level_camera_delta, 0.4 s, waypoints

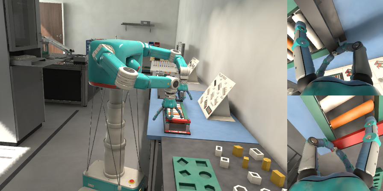R 170 482 1239, 1 100 0, 29 0 -96, 13, tips 0 -14 110, 85 0 117, 0 12 109, -86 0 116. L 309 482 1643, 0 100 -1, -29 0 96, 14, tips 0 14 110, 85 0 117, 0 -13 110, -85 0 117. Base. Camera 559, 2 27 96, 100 -6 0

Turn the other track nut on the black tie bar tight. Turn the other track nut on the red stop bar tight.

R500500500500500500505t500499501i508500494m500503501r492500494 L499500500500500500502t500500500i502500499m500499500r498500499 B500500500
